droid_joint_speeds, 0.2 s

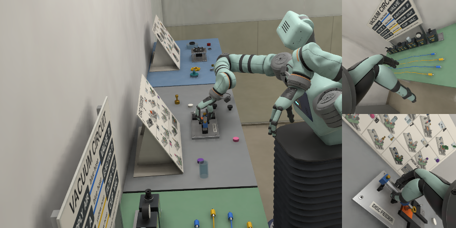R joints 77 66 -57 132 88 -115 127, 496 -173 62, -1 0 -100, 99 -17 -1, 13, tips 13 26 104, 20 52 105, 6 52 105. L joints 75 130 -30 111 -112 106 -163, 400 465 339, 0 0 -100, -82 -57 0, 81, tips 13 10 103, 18 -89 104, 3 -90 105. Torso joints 139. Base. Camera 828 1509 922, -10 -90 -43, -99 14 -7

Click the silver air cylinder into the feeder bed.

[0.00, -0.02, -0.03, 0.00, -0.04, -0.04, 0.02, 1.00, 0.000, 0.000, 0.000, 0.000, 0.000, 0.000, 0.000, 0.000, 0.000, 0.00, 0.00, 0.00, 0.00, 0.00, 0.00, 0.00, 0.00, 0.000, 0.000, 0.000, 0.000, 0.000, 0.000, 0.000, 0.000, 0.000, 0.000, 0.000, 0.000, 0.00]
